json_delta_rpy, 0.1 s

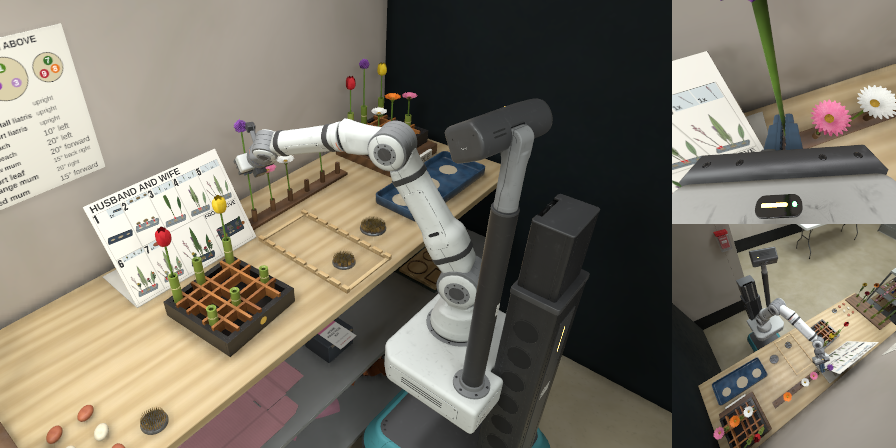R 772 112 195, 70 -17 -69, -25 -97 -1, 4. Base. Camera -425 988 1034, 56 -59 -58, -74 -67 -2

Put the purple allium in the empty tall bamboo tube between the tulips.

{"arm": {"position": {"x": -13.4, "y": 13.0, "z": 13.3}, "rotation": {"roll": 0.0, "pitch": 0.0, "yaw": 2.6}, "grip": 0.00}}
